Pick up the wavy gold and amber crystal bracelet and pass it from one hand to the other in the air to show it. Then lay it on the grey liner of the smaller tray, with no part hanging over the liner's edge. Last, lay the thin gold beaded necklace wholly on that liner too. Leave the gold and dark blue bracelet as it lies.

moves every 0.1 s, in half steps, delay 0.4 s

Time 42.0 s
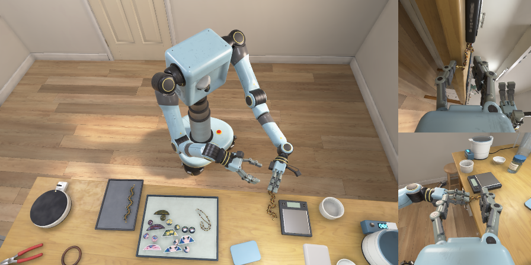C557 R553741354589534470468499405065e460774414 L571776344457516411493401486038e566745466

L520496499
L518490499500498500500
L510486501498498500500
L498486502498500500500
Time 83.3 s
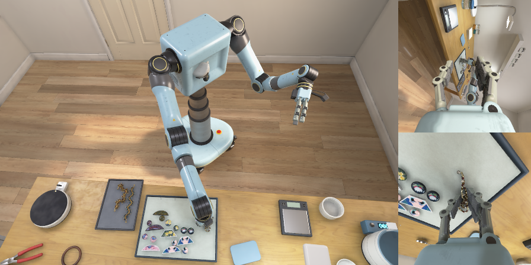C557 R493773310500600500579500561013e465714384 L597712399470541414487409462051e577744494

hold
hold
hold
hold
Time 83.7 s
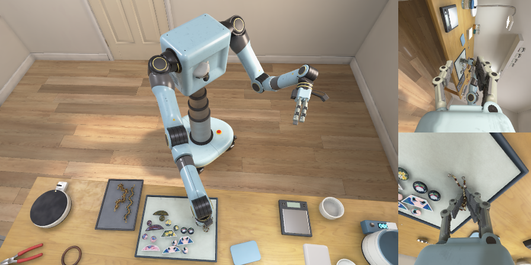C557 R493772310500600500579500561006e465713384 L597712399470541414487409462051e577744494

R500492502498500500500
R498472500496500501500
R494452499486496500500
R492436499476494500500
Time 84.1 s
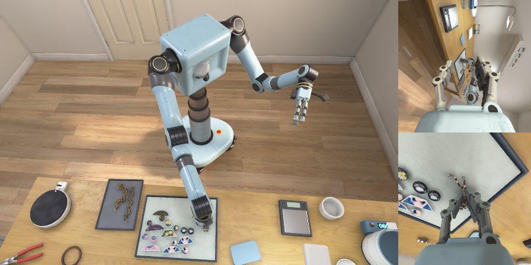C557 R493772310500600500580500561006e465714384 L597712399470541414487409462051e577744494

R488430502467492499500
R488426502465490499500
R486424502466490501500
R486422502466492501500
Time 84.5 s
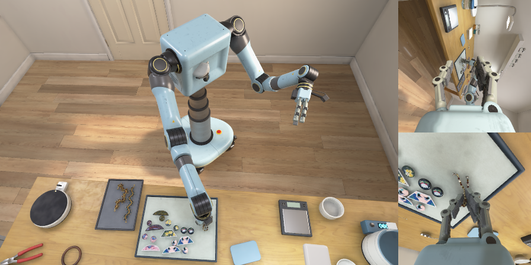C557 R492767310500600495579503561004e462719386 L597712399470541414487409462051e577744494

R486426500465492499500
R488434502470492500500
R492450501478494501500
R496466501486496500500
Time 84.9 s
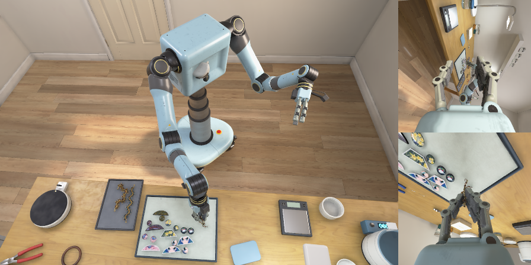C557 R489751310501595470575519563004e453730390 L597712399470541414487409462051e578744494

R498482498492498499500
R498492500
hold
hold
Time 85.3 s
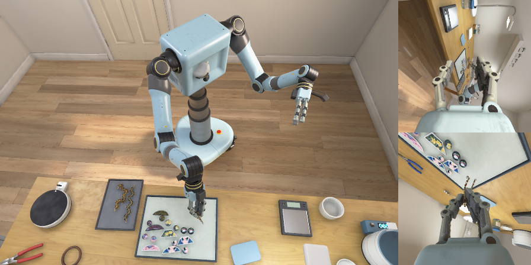C557 R487737311503587450572533561004e447733392 L597712399470541414487409462051e577744494

hold
hold
hold
hold
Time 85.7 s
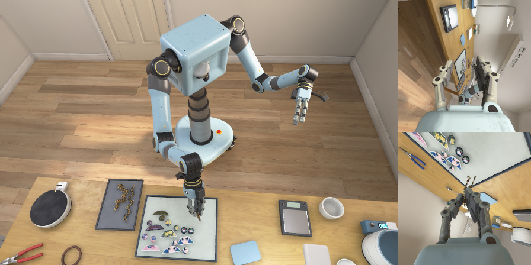C557 R486735311504585447571535561004e446734392 L597712399470541414487409462051e577744494

hold
hold
hold
hold
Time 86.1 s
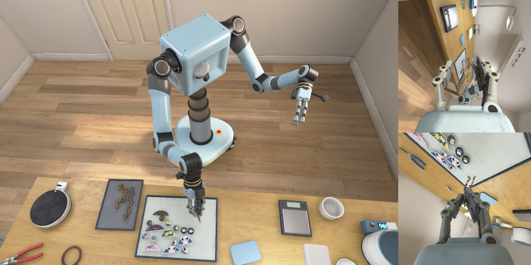C557 R486735311504585447571535561004e446733392 L597712399470541414487409462051e577744494

hold
hold
hold
hold
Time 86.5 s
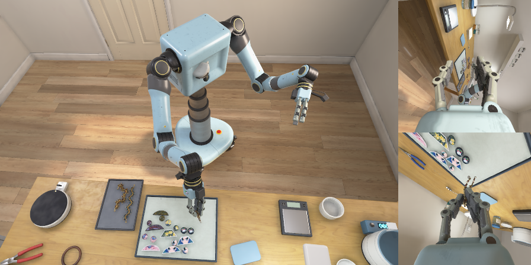C557 R486735311504585447571535561004e446733392 L597712399470541414487409462051e577744494

R482502499501496506500
R461508498504492514500
R441512497507490521500
R426514495508490527500
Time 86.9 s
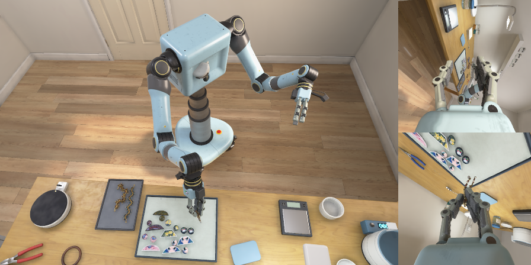C557 R486735311504585447571535561004e446733392 L597712399470541414487409462051e577744494

R412512495511486531500
R400512495513484534500
R392510496514484538500
R391508500516482538500
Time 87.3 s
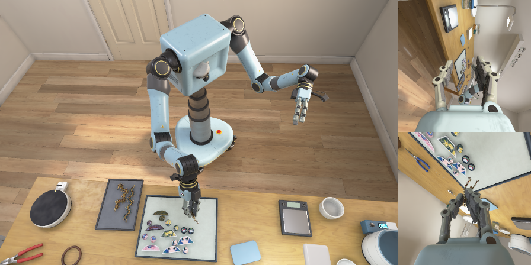C557 R479737310498586449565539565004e441733392 L597712399470541414487409462051e577744494

R389502502520482537500
R389498504519484536500
R392496506521484535500
R390496510523482535500
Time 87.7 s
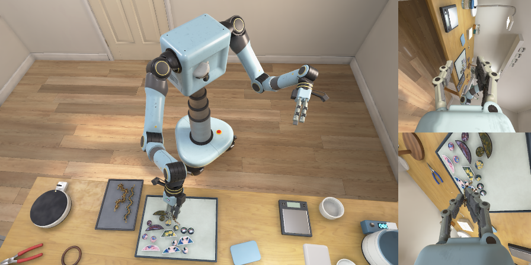C557 R458740308482588456546547575004e431730391 L597712399470541414487409462051e577744494

R391496512523482533500
R391496514525484533500
R391498514527486532500
R393500516529486530500
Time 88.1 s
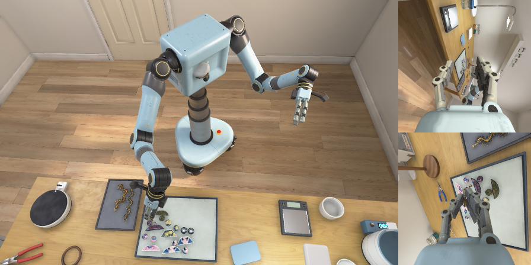C557 R435741309463586465522544587004e420726391 L597712399470541414487409462051e577744494

R400504519528486528500
R408504520526488526500
R421504516524490523500
R437504513519492517500
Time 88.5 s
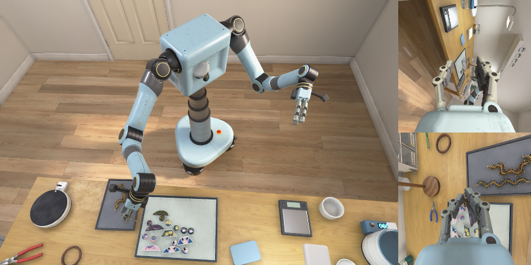C557 R411741311447581475501530595004e408721393 L597712399470541414487409462051e577744494

R455504511514494512500
R469500507509496509500
R484500504505498505500
hold
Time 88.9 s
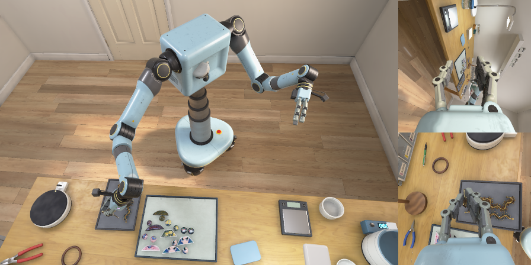C557 R391742315434573485487509599004e400717396 L596712399470541414487409462051e577744494

hold
hold
hold
hold
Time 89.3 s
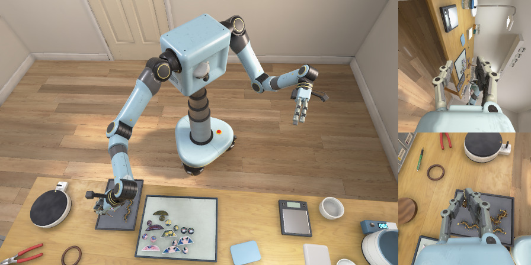C557 R383743316429570488484500599004e397715397 L597712399470541414487409462051e577744494

hold
hold
hold
hold
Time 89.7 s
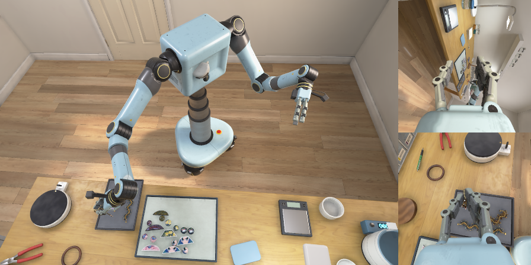C557 R383743317429570488484500599004e397716397 L597712399470541414487409462051e577744494

hold
R513508492
R524518482
R527528480
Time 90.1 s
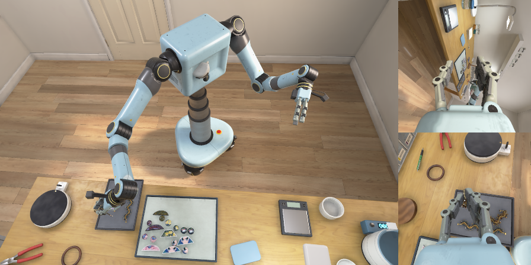C557 R383743317429570488484500599004e397716397 L597712399470541414487409462051e577744494

R522532485
R507536495
R497540505
R489542510
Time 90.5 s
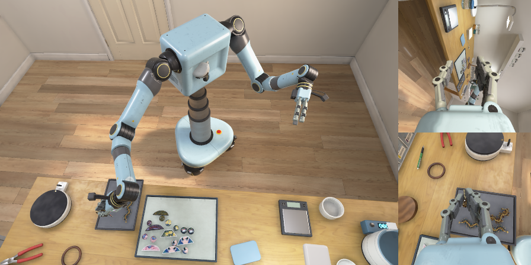C557 R386745315429570488484500599004e401718396 L596712399470541414487409462051e577744494

R487542510
R485540510
R486540512
R487536510
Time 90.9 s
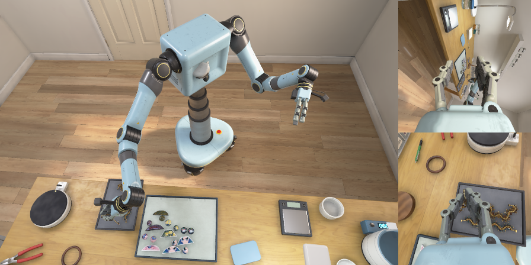C557 R388753313429570488484500599004e406723395 L597712399470541414487409462051e577744494

R491532509
R493528507
R493524507500500500512
R497516505
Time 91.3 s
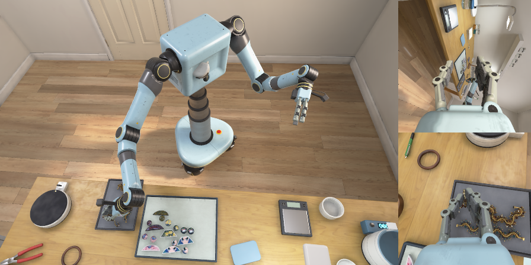C557 R385762315429570488484500599004e403725398 L597712399470541414487409462051e577744494

hold
hold
R500498502500500500509
R498498502
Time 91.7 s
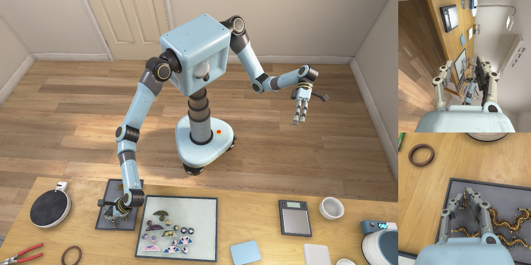C557 R383768317429569488484500599005e402727400 L597712399470541414487409462051e577744494

hold
R500498500
hold
hold
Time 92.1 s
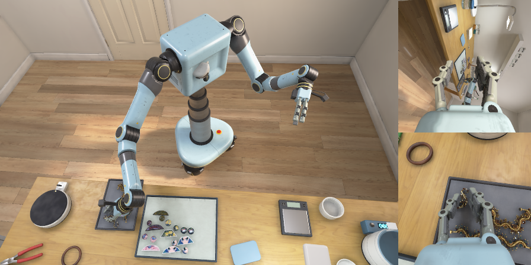C557 R383769317429569488484500599024e402727400 L597712399470541414487409462051e577744494

hold
hold
R500496500
R504482501
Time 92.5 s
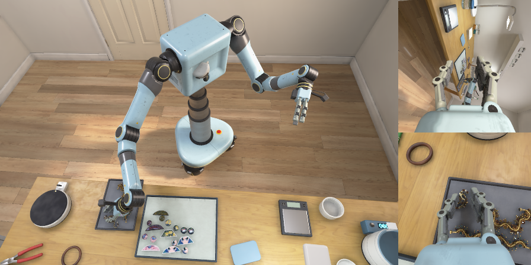C557 R383769317429569488484500599027e402727400 L597712399470541414487409462051e577744494

R508464501
R510452502
R510446502500500500514
R509438503
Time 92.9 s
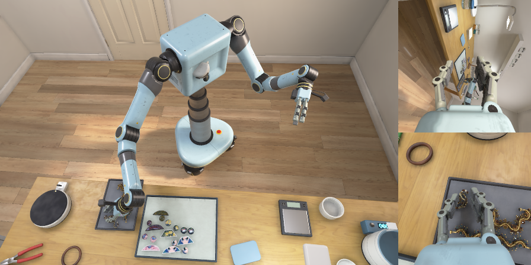C557 R383769317429569488484500599027e402727400 L597712399470541414487409462051e577744494

R509428503500500500524
R510422502
R510428502500500500511
R507444503
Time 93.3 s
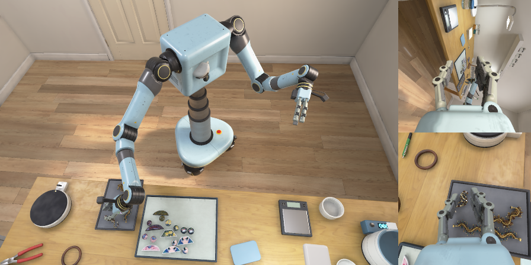C557 R385760317429569488484501599030e400724400 L597712399470541414487409462051e577744494

R502462502
R502480502
hold
hold
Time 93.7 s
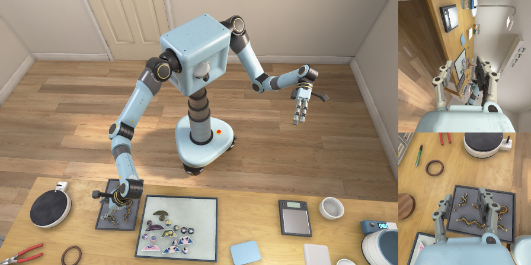C557 R388744318429569487483501599060e398718397 L597712399470541414487409462051e577744494

R498500500
hold
hold
hold
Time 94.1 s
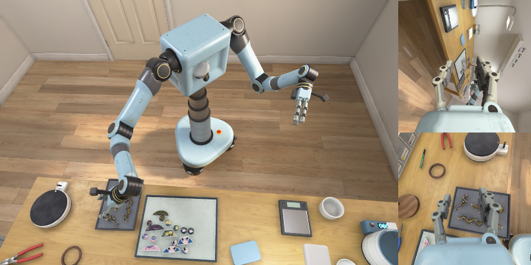C557 R388739318429569487483501599060e398716397 L597712399470541414487409462051e577744494

hold
hold
hold
hold
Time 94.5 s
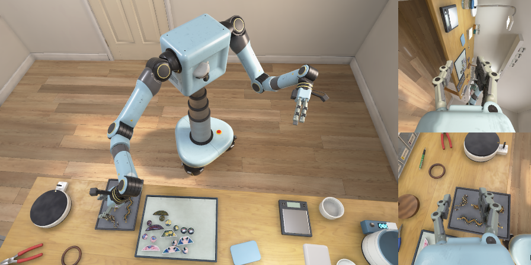C557 R388739318429569488483501599060e398716397 L597712399470541414487409462051e577744494

hold
hold
hold
hold
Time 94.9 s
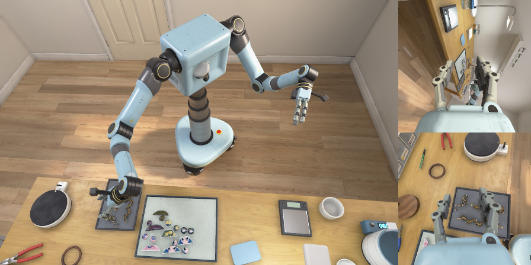C557 R388739318429569488483501599060e398716397 L597712399470541414487409462051e577744494

hold
hold
hold
hold
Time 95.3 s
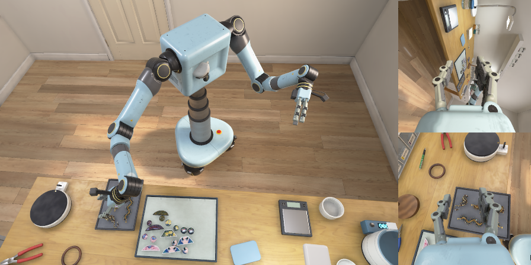C557 R388739318429569488483501599060e398716397 L597712399470541414487409462051e577744494

hold
hold
hold
hold
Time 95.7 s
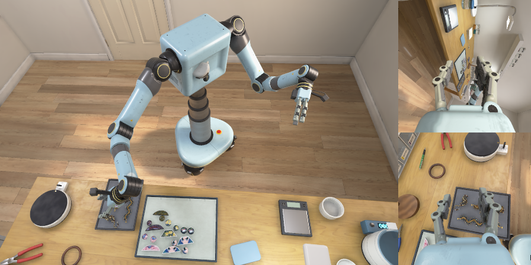C557 R388739318429569488483501599060e398716397 L597712399470541414487409462051e577744494

hold
hold
hold
hold
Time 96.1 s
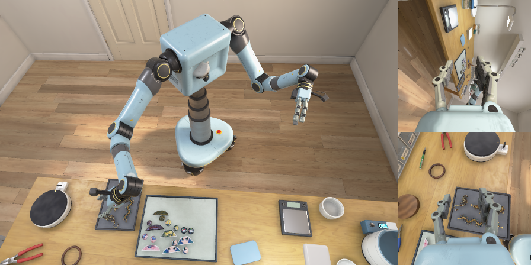C557 R388739318429569488483501599060e398716397 L597712399470541414487409462051e577744494

hold
hold
hold
hold
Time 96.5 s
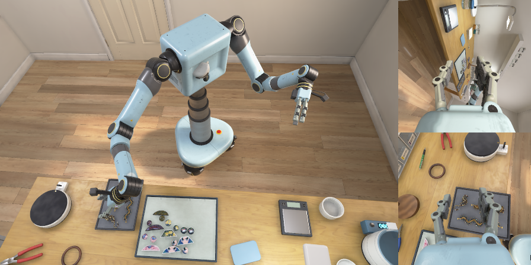C557 R388739318429569488483501599060e398716397 L597712399470541414487409462051e577744494

hold
hold
hold
hold
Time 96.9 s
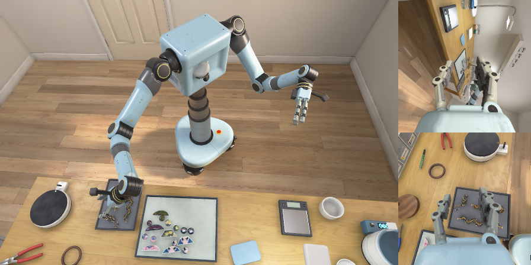C557 R388739318429569488483501599060e398716397 L597712399470541414487409462051e577744494

done
